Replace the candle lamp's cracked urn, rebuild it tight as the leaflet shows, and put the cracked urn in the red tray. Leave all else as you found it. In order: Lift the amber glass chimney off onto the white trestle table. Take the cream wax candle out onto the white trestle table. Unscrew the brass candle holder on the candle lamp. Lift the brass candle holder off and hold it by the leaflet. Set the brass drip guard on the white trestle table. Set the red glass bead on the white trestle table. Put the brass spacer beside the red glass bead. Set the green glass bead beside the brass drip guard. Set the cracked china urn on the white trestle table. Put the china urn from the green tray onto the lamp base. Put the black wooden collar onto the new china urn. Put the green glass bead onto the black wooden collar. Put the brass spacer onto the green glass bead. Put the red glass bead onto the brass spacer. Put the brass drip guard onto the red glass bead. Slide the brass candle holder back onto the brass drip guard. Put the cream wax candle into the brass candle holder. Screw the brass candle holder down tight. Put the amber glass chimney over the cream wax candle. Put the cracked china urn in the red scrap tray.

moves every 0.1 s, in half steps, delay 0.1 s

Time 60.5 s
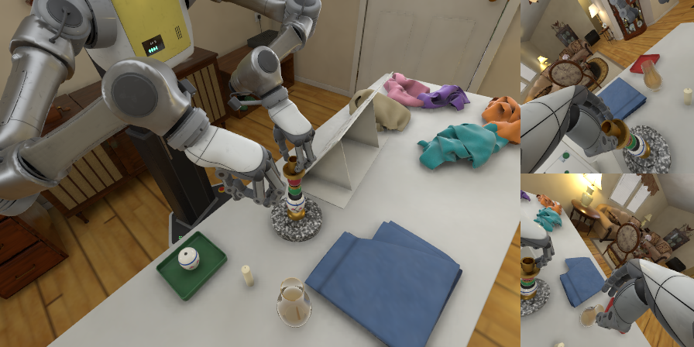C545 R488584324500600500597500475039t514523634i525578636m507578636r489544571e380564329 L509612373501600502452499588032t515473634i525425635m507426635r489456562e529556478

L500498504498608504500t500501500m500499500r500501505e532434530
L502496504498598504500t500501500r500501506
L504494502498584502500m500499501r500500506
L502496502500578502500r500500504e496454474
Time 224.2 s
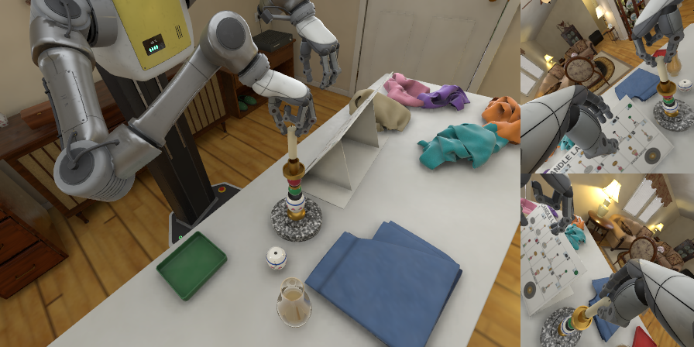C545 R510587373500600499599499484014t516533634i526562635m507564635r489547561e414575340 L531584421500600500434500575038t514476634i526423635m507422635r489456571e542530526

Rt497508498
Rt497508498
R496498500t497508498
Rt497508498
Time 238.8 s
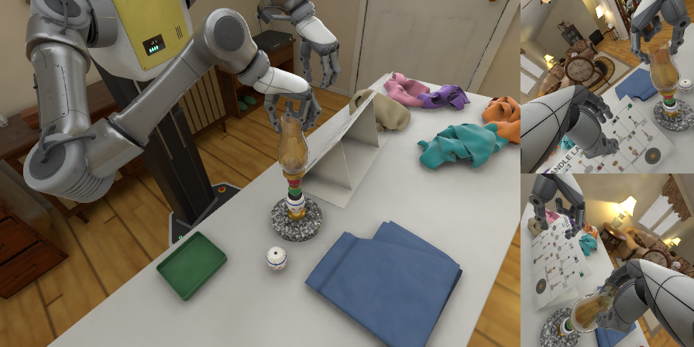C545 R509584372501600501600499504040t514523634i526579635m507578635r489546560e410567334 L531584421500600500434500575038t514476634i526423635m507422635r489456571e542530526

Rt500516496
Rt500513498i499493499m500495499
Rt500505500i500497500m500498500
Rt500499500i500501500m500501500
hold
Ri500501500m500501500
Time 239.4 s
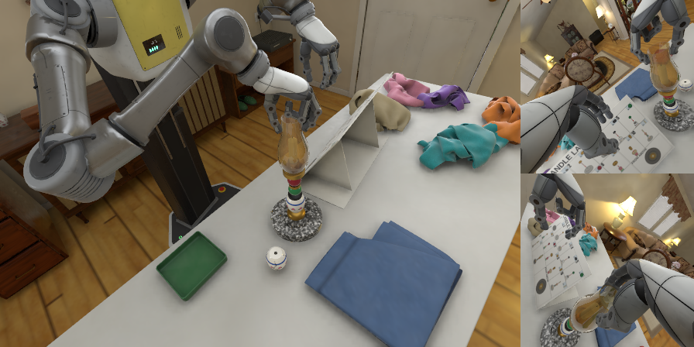C545 R509584372501600501600499504044t514521634i526581635m507580635r489546560e410567334 L531584421500600500434500575038t514476634i526423635m507422635r489456571e542530526

Rt500500499i500501500m500501500
Rt500498500i500503500m500503500
Rt499493500i500506500m500506500r500499503
Rt499494500m500506500r500499506
Rr500499506
Rt500499500r500499506
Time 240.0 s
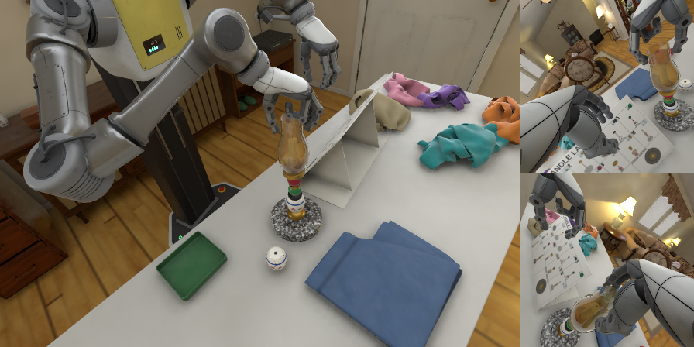C545 R509584372501600501600499504056t513515634i526587635m507586635r489545565e410567334 L531584421500600500434500575038t514476634i526423635m507422635r489456571e542530526

Rr500499505
R498496502r500499504
R498476502
R498454500
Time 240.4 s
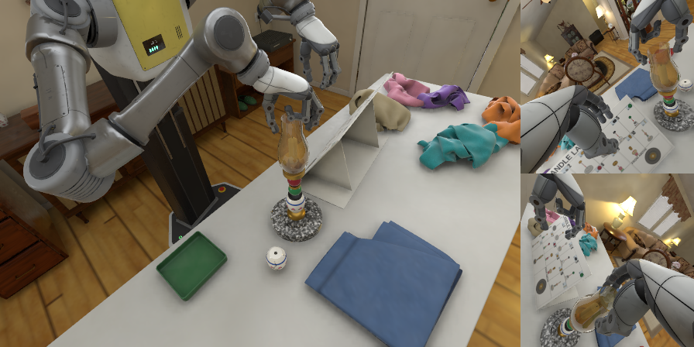C545 R509582372501600501600499504056t513514634i526587635m507587635r489544571e410566334 L531584421500600500434500575038t514476634i526423635m507422635r489456571e542530526

R500440494502500500500
R503440482504500500500t500499500i500501500m500501500
R505484456510500501500t499497500i500504500m500504500
R507536430518500501500
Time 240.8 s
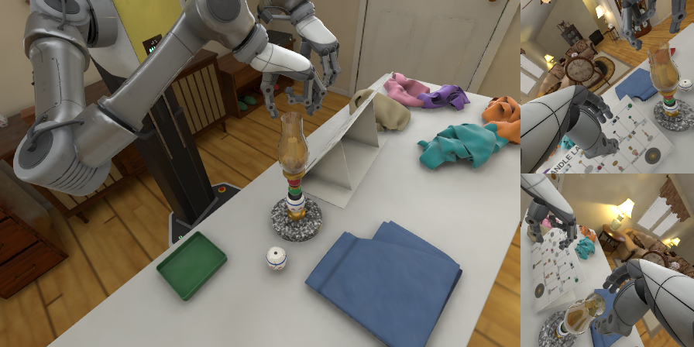C545 R510572369501600503600499504057t513514634i526587635m507587635r489544571e412560332 L531584421500600500434500575038t514476634i526423635m507422635r489456571e542530526

R502566420522500502500
R492574421520500501500
R481574426520500499500
R469574432520502499500
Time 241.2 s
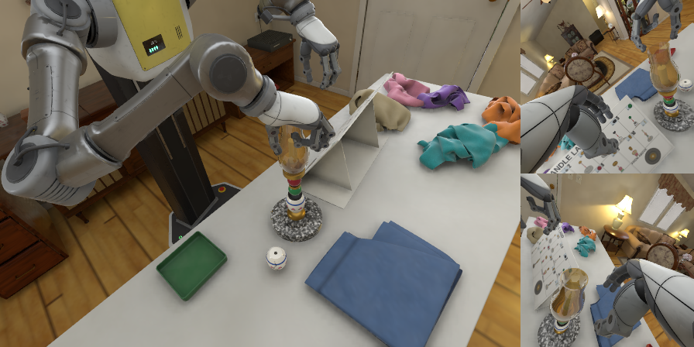C545 R509588351499598521600500505063t512512634i526591635m507591635r489544571e401567332 L531584421500600500434500575038t514476634i526423635m507422635r489456571e542530526

R456572439520502501500
R450570446520500501500
R443572454518500501500
R443568462516500501500
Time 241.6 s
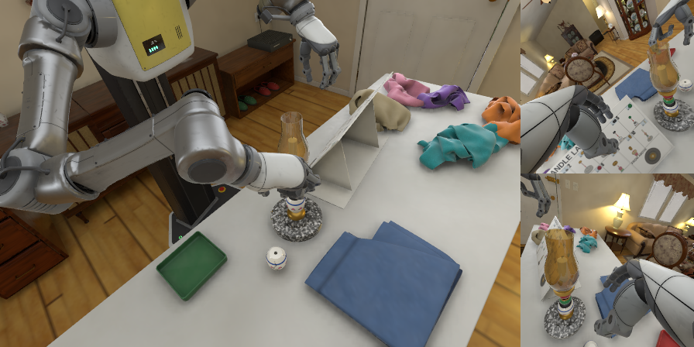C545 R499605339498593536600500505063t512512634i526591635m507591635r489544571e388572333 L531584421500600500434500575038t514476634i526423635m507422635r489456571e542530526

R458558475512500501500
R477548488
R492528499
hold
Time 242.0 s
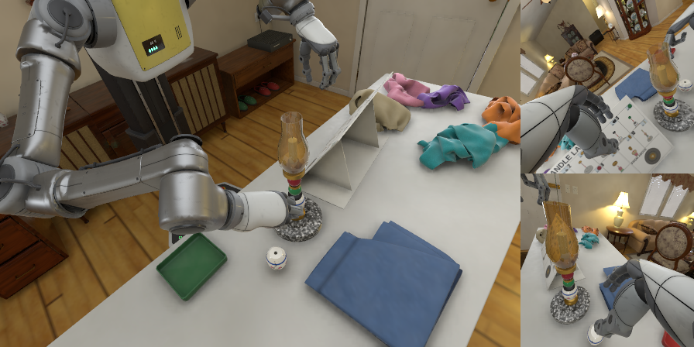C545 R493615335498591541600500505063t512512634i526591635m507591635r489544571e383576334 L531584421500600500434500575038t514476634i526423635m507422635r489456571e542530526

R500498504
hold
hold
R498504502e508510503 L498504502e500506498
R500516502e508522503 L500516502e500518498
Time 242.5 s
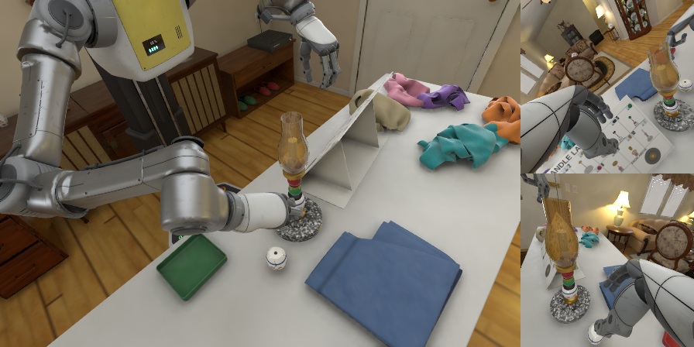C545 R493615335498591541600500505063t512512634i526591635m507591635r489544571e383577334 L531584421500600500434500575038t514476634i526423635m507422635r489456571e542531526

R500530504e508534501 L500530504e500534498
R500540504e506542500 L500542504e500544498
R498548502e506546502 L500550502e500550498
R498546502e506544502 L498548502e500550498
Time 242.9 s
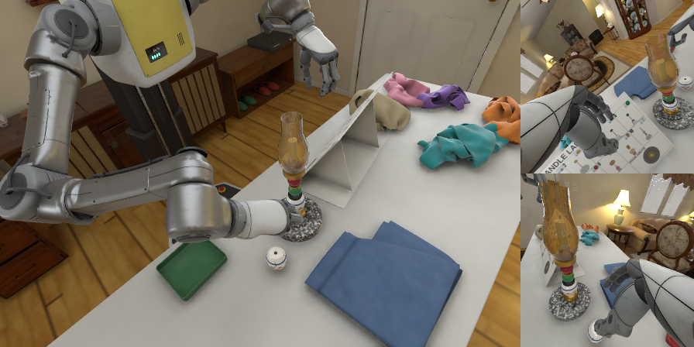C545 R493623335498591541600500505063t512512634i526591635m507591635r489544571e384586335 L531592421500600500434500575038t514476634i526423635m507422635r489456571e542539526

R500540502e506542500 L498542504e500544498
R500540502e508544501 L498540504e500544498
R498540502e506544500 L498540502e500544498
R498542502e506544500 L498542502e500546498
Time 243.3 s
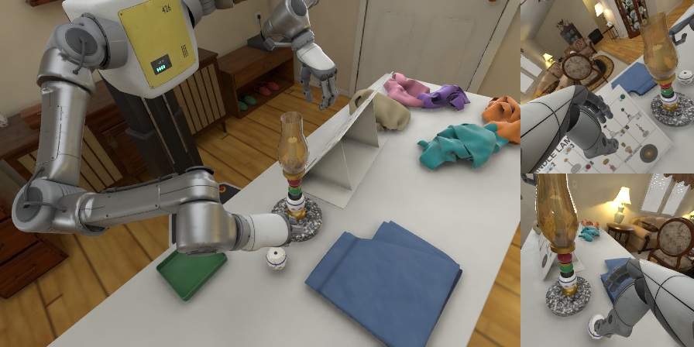C545 R493634335498591541600500505063t512512634i526591635m507591635r489544571e384595335 L531602421500600500434500575038t514476634i526423635m507422635r489456571e542549526

R500540502e506544500 L500542502e500546498
R500540504e506544500 L500540502e500544498
R500540504e506544502 L500542502e500544498
R498538502e506542502 L498540504e500542500
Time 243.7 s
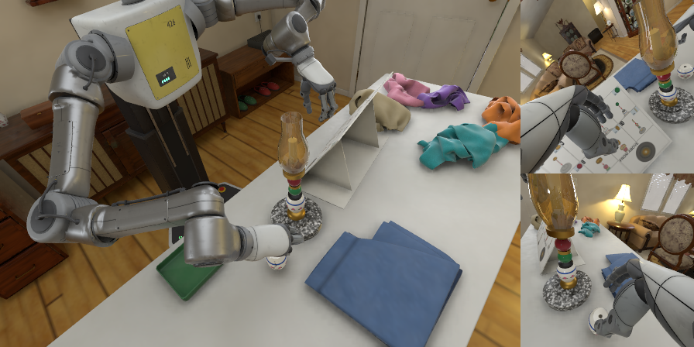C545 R493643335498591541600500505063t512512634i526591635m507591635r489544571e384605335 L531612421500600500434500575038t514476634i526423635m507422635r489456571e542559526

R498534502e506538500 L498534504e500538500
R498524502e506534496 L500524502e500532498
R500512502e506522496 L500512502
hold
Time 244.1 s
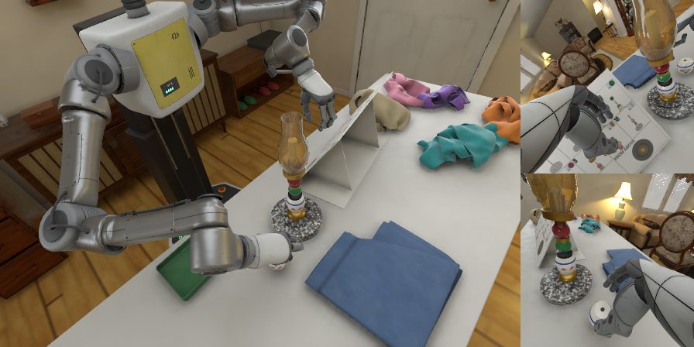C545 R493650335498591541600500505063t512512634i526591635m507591635r489544571e384612334 L531619421500600500434500575038t514476634i526423635m507422635r489456571e542565526

hold
hold
hold
R498502502
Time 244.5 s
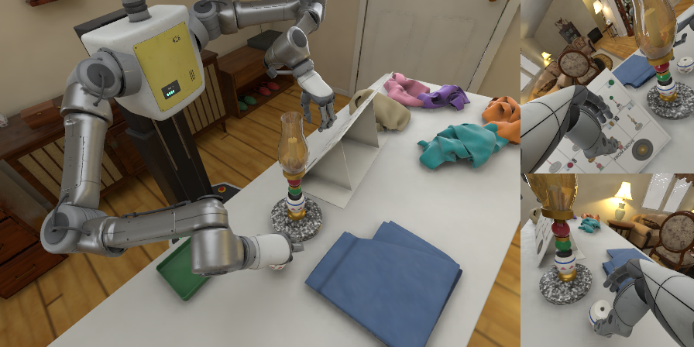C545 R493650335498591541600500505063t512512634i526591635m507591635r489544571e384611334 L531619421500600500434500575038t514476634i526423635m507422635r489456571e542565526

R498512502 L498500502
R500526504
R500538504
R498542502
